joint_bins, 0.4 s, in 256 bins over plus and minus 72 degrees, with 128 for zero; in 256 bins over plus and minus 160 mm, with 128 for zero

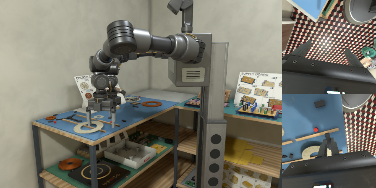R joints 88 -4 -110 84 -70 0 125, 488 10 914, 0 0 -100, -79 61 0, 13. L joints 102 38 -124 106 -62 2 -126, 500 302 959, 0 0 -100, -98 20 0, 110. Torso joints 814. Base. Camera 303 1316 1312, 1 -98 -20, -100 -1 -1

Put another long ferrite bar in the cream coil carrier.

132 157 126 159 129 121 128 18 129 129 128 129 127 129 128 255 123 128 128 128
